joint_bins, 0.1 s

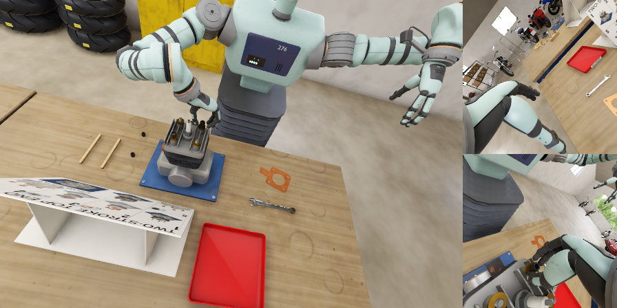R joints 62 51 -23 104 -119 123 93, 451 -161 229, 2 -4 -100, -26 97 -4, 22, tips 13 22 104, 20 57 105, 5 57 105. L joints 137 112 -89 127 -111 101 -167, 391 329 397, 0 0 -100, -100 0 0, 81, tips 13 10 103, 18 -89 104, 3 -90 105. Torso joints 210. Base. Camera 868 -107 665, -60 8 -79, -14 97 20

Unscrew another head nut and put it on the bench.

118 125 141 146 106 123 173 71 128 128 128 128 128 128 128 128 128 128 128 128 127 128 129 127 255 128 128 128 128 128 128 128 128 128 127 128 128 128
